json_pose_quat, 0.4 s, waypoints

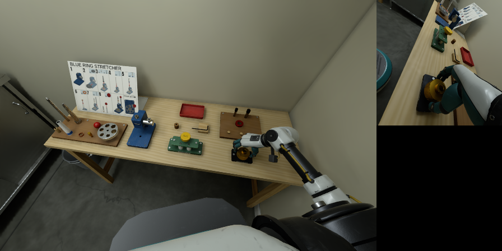R 368 -364 849, 0 -1 -100, 62 78 -1, 66, tips 15 6 124, 24 87 125, 7 87 126, -10 41 66, -21 39 59. Base. Camera 63 -21 1543, 60 -12 -79, -20 -98 0
{"arm": {"position": [0.368, -0.364, 0.849], "rotation": [0.004, 0.329, 0.944, -0.005], "gripper": 0.066, "thumb": [0.015, 0.006, 0.124], "index": [0.024, 0.087, 0.125], "middle": [0.007, 0.087, 0.126], "ring": [-0.010, 0.041, 0.066], "little": [-0.021, 0.039, 0.059]}, "base": [0.000, 0.000, 0.000]}

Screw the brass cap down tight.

{"arm": {"position": [0.368, -0.363, 0.849], "rotation": [0.001, -0.050, 0.999, 0.000], "thumb": [0.016, 0.006, 0.124], "middle": [0.006, 0.088, 0.126], "little": [-0.021, 0.040, 0.059]}}
